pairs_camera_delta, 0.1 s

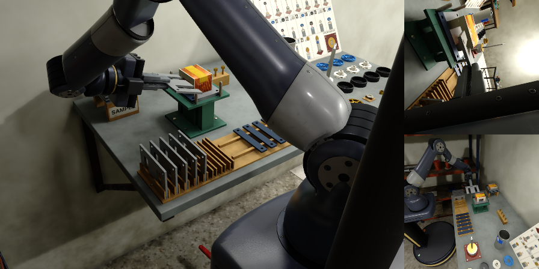R -91 -122 857, 78 -4 63, 27 -88 -39, 5. Base. Camera 566, 1 -82 -58

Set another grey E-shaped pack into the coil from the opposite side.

position x=-12 y=-1 z=+25 rotation rx=+5.1 ry=+4.2 rz=-6.4 grip=-4 | base forward=+0 left=+0 turn_left=+0.0
